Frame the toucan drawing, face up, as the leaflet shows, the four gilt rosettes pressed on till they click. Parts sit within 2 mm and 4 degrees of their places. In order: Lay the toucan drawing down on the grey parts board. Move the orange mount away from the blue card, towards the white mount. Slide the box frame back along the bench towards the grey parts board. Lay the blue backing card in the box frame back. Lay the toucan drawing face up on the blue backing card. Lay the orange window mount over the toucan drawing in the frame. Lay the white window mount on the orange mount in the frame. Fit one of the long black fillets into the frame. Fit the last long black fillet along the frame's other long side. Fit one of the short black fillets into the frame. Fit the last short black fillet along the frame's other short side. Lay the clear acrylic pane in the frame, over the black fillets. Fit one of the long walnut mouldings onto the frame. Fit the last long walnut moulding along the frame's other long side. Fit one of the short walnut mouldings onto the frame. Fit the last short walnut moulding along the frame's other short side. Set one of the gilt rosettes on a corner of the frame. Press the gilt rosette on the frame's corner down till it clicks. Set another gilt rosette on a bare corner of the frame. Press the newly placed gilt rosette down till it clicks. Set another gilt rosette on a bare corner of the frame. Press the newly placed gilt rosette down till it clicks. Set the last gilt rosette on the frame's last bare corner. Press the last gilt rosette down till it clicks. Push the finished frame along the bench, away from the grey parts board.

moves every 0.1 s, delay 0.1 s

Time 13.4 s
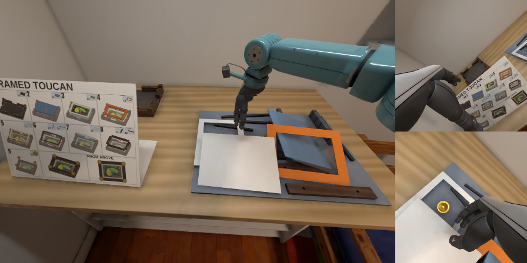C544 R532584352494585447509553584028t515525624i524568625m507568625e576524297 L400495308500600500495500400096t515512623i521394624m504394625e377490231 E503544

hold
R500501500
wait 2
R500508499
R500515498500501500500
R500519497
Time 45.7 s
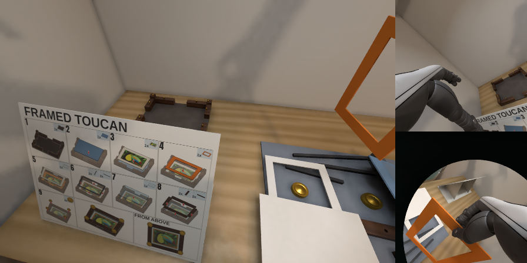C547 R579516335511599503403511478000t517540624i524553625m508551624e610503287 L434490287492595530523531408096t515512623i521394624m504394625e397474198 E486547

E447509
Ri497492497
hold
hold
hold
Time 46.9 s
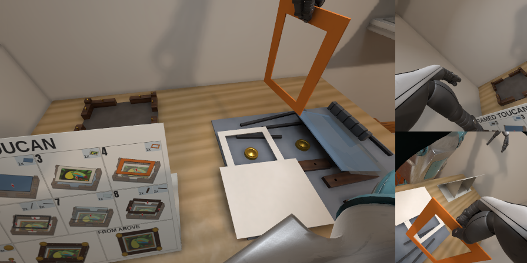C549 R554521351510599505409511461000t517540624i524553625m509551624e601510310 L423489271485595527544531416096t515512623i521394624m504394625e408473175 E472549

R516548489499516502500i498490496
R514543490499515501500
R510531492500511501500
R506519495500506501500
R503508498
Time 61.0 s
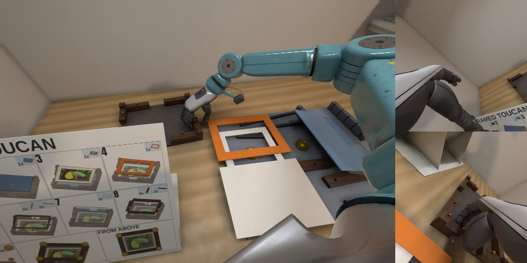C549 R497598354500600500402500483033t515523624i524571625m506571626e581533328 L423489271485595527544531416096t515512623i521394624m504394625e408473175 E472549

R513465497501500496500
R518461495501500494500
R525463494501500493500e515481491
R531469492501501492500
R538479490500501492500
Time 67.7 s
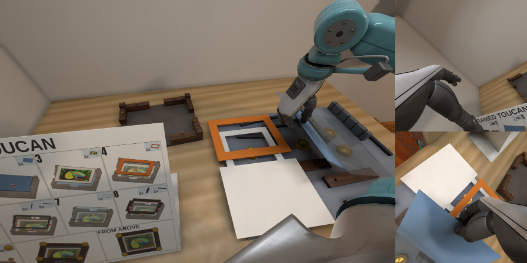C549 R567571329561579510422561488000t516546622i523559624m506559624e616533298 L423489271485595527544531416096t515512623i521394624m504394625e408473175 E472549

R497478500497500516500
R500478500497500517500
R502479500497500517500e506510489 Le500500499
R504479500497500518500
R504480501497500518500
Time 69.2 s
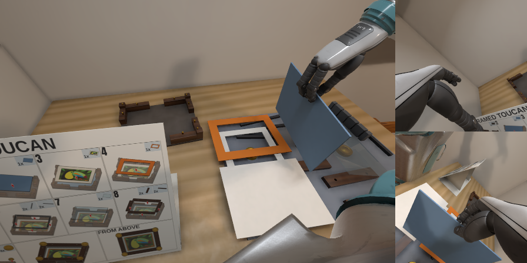C549 R565551329506600501401507484000t516546622i523559624m506558624e621539288 L423489271485595527544531416096t515512623i521394624m504394625e408473175 E472549

B503510528
B504516545
B505520554
B505519554
B505516545
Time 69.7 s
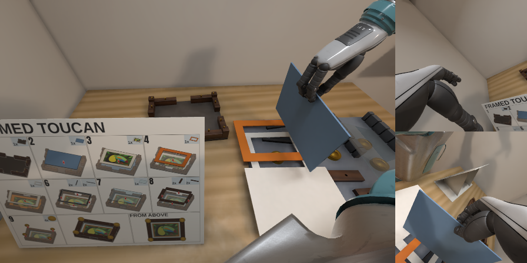C549 R565551329507600501401507484000t516546622i523559624m506558624e621539288 L423489271486595527544531416096t515512623i521394624m504394625e409473175 E472549

B503510528
hold
R502500500
hold
hold
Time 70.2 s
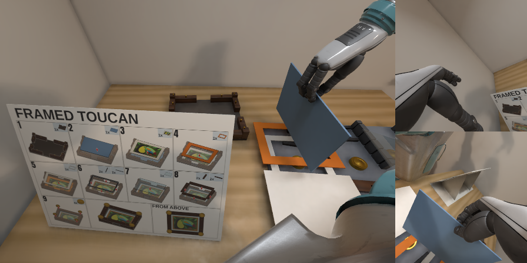C549 R565552329507600501401507484000t516546622i523559624m506558624e621539288 L423489271485595527544531416096t515512623i521394624m504394625e408473175 E472549

hold
Rt501518491i499492497m499491495
hold
hold
hold
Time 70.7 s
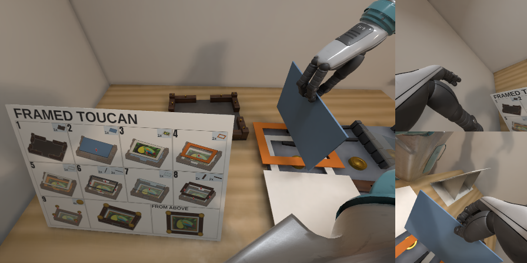C549 R565551329507600501401507484000t516546622i523559624m505558624e621539288 L423489271485595527544531416096t515512623i521394624m504394625e408473175 E472549

R496499502500503500500
R490497505500506500500
R482495510499511501500
R476493513499515501500
R474493515500518501500
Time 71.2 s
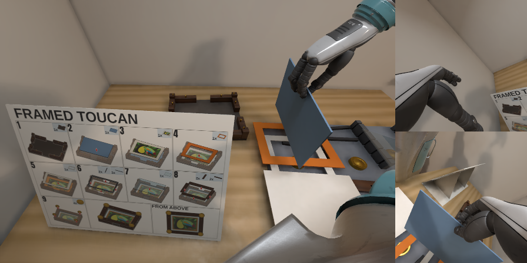C549 R558550332506600499400506499000t516546622i523559624m505558624e620536292 L423489271485595527544531416096t515512623i521394624m504394625e408473175 E472549

R473492515500518501500
R473493515500518502500
R473495515500518502500
R473497515500518502500
R472498515499518502500
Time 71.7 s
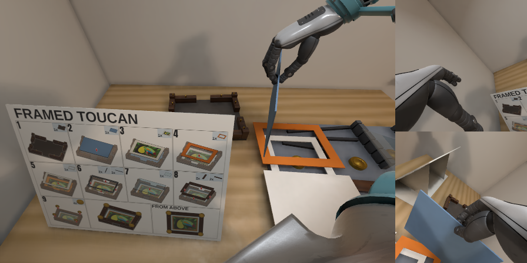C549 R543547340503600497405504532000t516546622i523559624m505558624e616530299 L423489271485595527544531416096t515512623i521394624m504394625e408473175 E472549

R472499515499518501500
R472499515500518501500
R472500515500519501500
R473500514500519502500
R473501515500518502500e484487515
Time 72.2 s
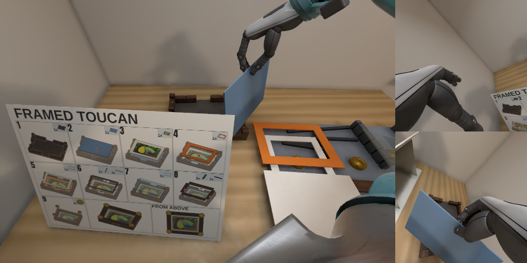C549 R528546348500600494421503562000t516546622i523559624m505558624e608524308 L423489271485595527544531416096t515512623i521394624m504394625e408473175 E472549

R472502515499518502500t500517491i499491497m500492496e482483515
R472503515499518501500e481485516
R473505514500518501500
R473507515500518501500
R474507514500518502500
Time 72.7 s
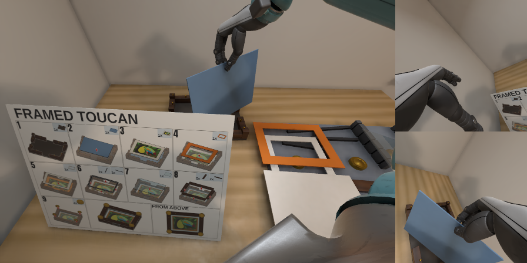C549 R515548355496600494443503582000t516546622i524559624m505558624e600518315 L423489271485595527544531416096t515512623i521394624m504394625e408473175 E472549

R476507513500516501500
R480505510500513501500
R486503507500509501500
R492502504500506501500
R497501502
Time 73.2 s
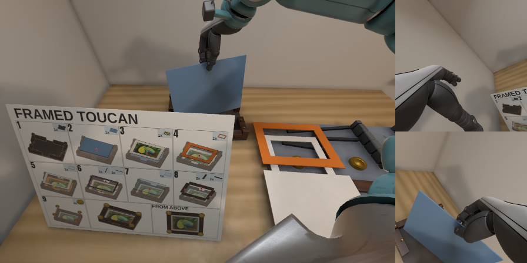C549 R505551361493600494464503593000t515546622i524559624m505558624e588514322 L423489271485595527544531416096t515512623i521394624m504394625e408473175 E472549

hold
R500500500
R500500500
hold
R501503500500500501500
R501507500500500502500
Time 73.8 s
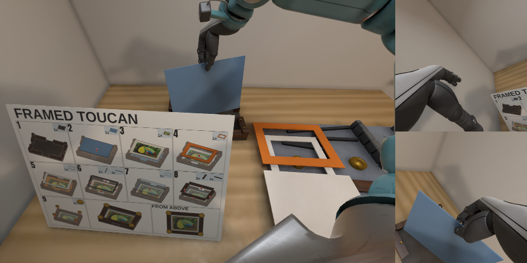C549 R504552361492600494465503594000t515546622i524559624m505558624e587514322 L423489271485595527544531416096t515512623i521394624m504394625e408473175 E472549

R501513500500500502500
R500517501500500502500
R500520501e505506499
R500520500e502504500
R499517498
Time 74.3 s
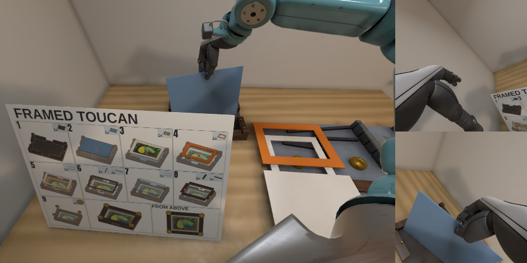C549 R504561361490599494465502594000t515546622i524559624m505558624e589517322 L423489271485595527544531416096t515512623i521394624m504394625e408473175 E472549

R498513496500501500500
R498507492500504500500
R498503489500506500500
R500500486500509500500
R502499484500512500500
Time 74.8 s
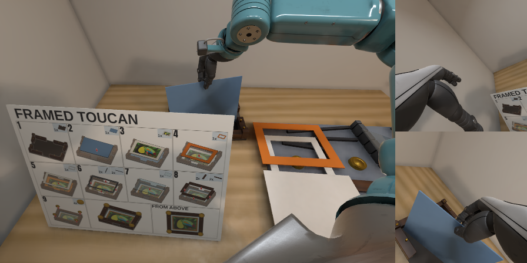C549 R503565358489599495471501596000t515546622i524559624m505558624e589518322 L423489271485595527544531416096t515512623i521394624m504394625e408473175 E472549

R503499483500512500500
R503500485500510500500
R503500488500507500500
R502499491500506499500
R501499493500504499500
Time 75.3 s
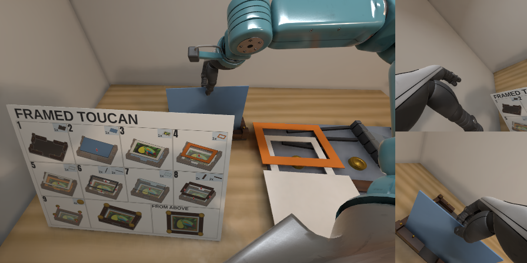C549 R505565350488599498490501599000t515546622i524559624m505558624e587517323 L423489271485595527544531416096t515512623i521394624m504394625e408473175 E472549

hold
R500500498499501500500
hold
R500500500500500500500
hold
R500500500
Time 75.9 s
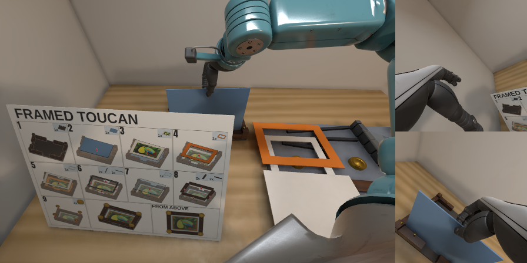C549 R505565349489599498492501600000t515546622i524559624m505558624e586516323 L423489271485595527544531416096t515512623i521394624m504394625e408473175 E472549

Rt500513494i499493498m500494497
R500500504498500500500t500505498i500498499m500498499
R499501510495500499500t500499500i500501500m500501500
R499504520492500498500t500499500m500501500e492498503
R499506528491501497500t500498500i500502500m500502500e487497505
R499511535490501497500t500498500i500503500m500502500
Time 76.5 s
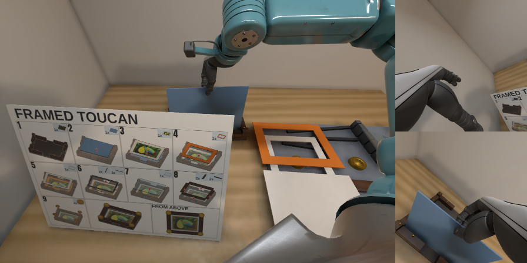C549 R505566355491599489492510599001t516544622i524560624m506560624e583516324 L423489271485595527544531416096t515512623i521394624m504394625e408473175 E472549

R498517539490500497500t500492500i500507500m500506500
R498524541490500497500t500483502i500511501m500511501
R499530539490501496500t500483502i500509501m500510501
R499537534490501496500i500504501m501507501
R498541529490500497500t500493500
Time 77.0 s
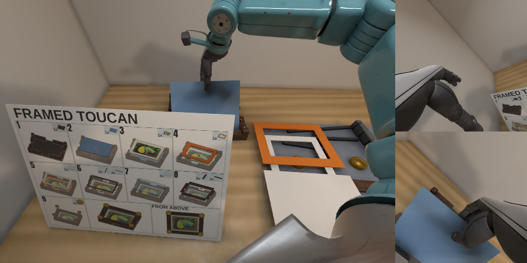C549 R504577374497595470495530595028t515528624i524571625m506571625e570521330 L423489271485595527544531416096t515512623i521394624m504394625e408473175 E472549

R498542523490500497500t500497500e469518508
R499539517491501497500i500498500m500499500
R499533510493501498500i500499500m500498500
R500527506495500498500
R500520503497500499500
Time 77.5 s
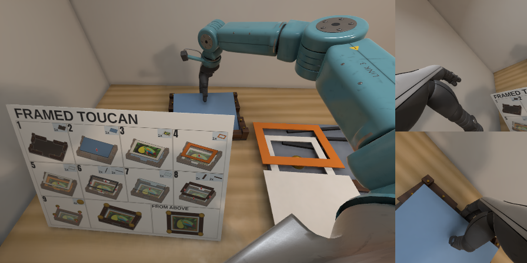C549 R504595383501589455497545589032t515524624i524571626m506571625e558530333 L423489271485595527544531416096t515512623i521394624m504394625e408473175 E472549

R500513502
R499506504502500500500
R499502507
R500500509502500500500
R500500509503500500500i500499499
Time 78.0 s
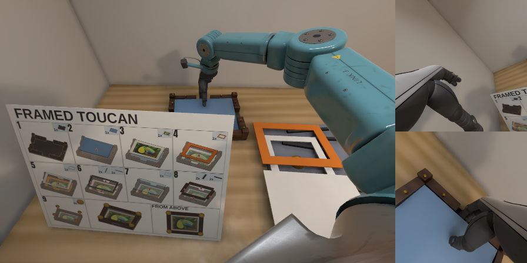C549 R504601385502589454497546589032t515524624i524571626m506570625e553534334 L423489271485595527544531416096t515512623i521394624m504394625e408473175 E472549

R500499509503500500500
R500497508503500500500
R499493507i500500501
R500487505502500500500
R500482501502500500500
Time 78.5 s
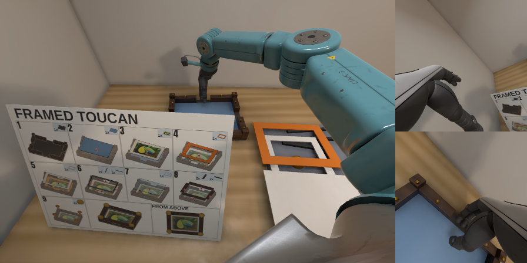C549 R503600389502591458497542591031t515524624i524570625m506570625e552534334 L423489271485595527544531416096t515512623i521394624m504394625e408473175 E472549

R501479498503500500500
R500478495
R500481493501500500500e510486498
R500486494501500500500
R500491496
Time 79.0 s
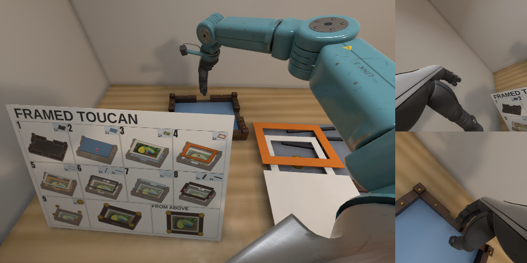C549 R504590388502592461497539592031t515524624i524570626m506570625e556528333 L423489271485595527544531416096t515512623i521394624m504394625e408473175 E472549

R500496498
hold
hold
R500488500t500502500i500498499m500498500
R500476500t500504499i500496499
